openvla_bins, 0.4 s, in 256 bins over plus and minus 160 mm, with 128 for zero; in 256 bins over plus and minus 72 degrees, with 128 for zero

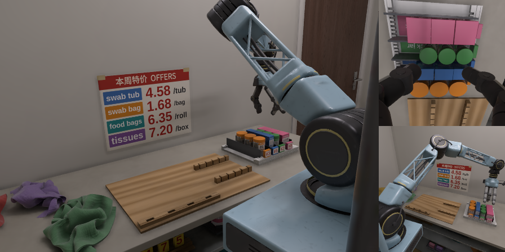R 358 -76 1298, 9 98 20, 55 12 -82, 59, tips 0 -42 175, 30 121 160, 0 40 178, -30 121 160. Camera 499, -4 -96 -28

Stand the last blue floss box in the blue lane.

150 132 128 135 127 133 101 128 128 128 128 128 128 128 128 128 128 127 129
